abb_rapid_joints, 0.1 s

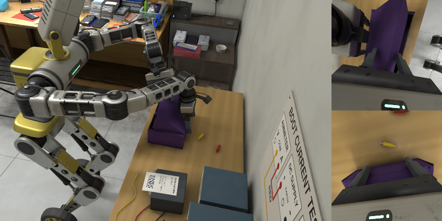R joints 93 -2 -91 45 -96 83 49, 600 2 66, 21 -1 -98, -2 -100 0, 100. L joints 98 36 -86 107 -94 70 -22, 478 41 137, 34 -35 -87, -93 2 -37, 54. Torso joints 294. Base. Camera 620 -899 878, -11 76 -65, 98 19 5
T_ROB_R: MoveAbsJ [92.8,-1.7,-90.9,45.3,-96.3,83.4,48.7], vmax, fine, tool0;
T_ROB_R: g_MoveTo 100.1;
T_ROB_L: MoveAbsJ [98.2,35.9,-86.4,107.1,-94.3,69.7,-21.7], vmax, fine, tool0;
T_ROB_L: g_MoveTo 53.7;
Set_torso [294.4];
Set_base [0.0,0.0,0.0];

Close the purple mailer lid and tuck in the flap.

T_ROB_R: MoveAbsJ [92.8,-1.7,-91.0,45.2,-96.3,83.4,48.6], vmax, fine, tool0;
T_ROB_L: MoveAbsJ [97.9,35.8,-86.7,107.2,-95.0,69.3,-21.4], vmax, fine, tool0;
T_ROB_L: g_MoveTo 53.6;
Set_base [0.2,0.0,0.0];
